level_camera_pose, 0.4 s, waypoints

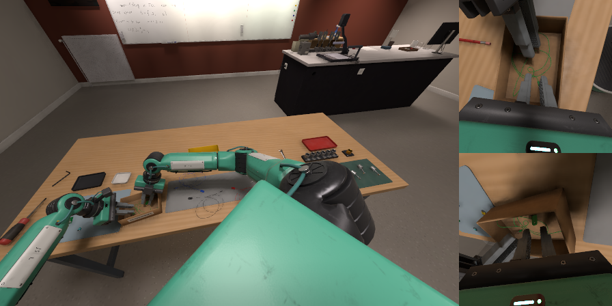R -373 645 336, -35 86 -36, 91 41 9, 18. L -428 641 296, 44 83 34, 33 20 -92, 15. Camera 687, 0 71 71, 100 0 0
R407661334465586464591541509018 L393660324544583534533520408015

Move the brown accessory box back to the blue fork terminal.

R408646337464587466586545525018 L392652323544583534533520408015
